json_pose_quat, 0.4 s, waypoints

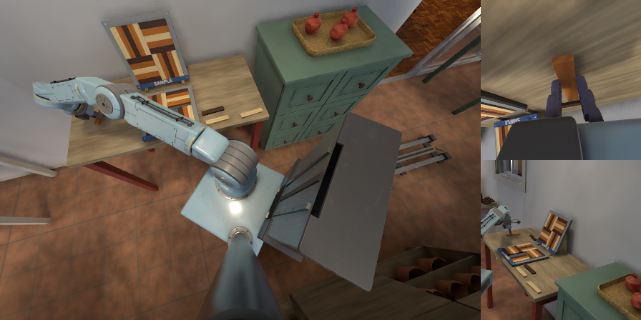R 799 38 42, 12 -23 -97, 89 46 0, 22. Camera -33 135 685, 17 -32 -93, -88 -48 0
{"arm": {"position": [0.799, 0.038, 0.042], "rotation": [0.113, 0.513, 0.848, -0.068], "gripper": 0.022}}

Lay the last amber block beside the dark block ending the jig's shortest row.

{"arm": {"position": [0.669, -0.027, 0.084], "rotation": [0.105, 0.458, 0.877, -0.098], "gripper": 0.000}}
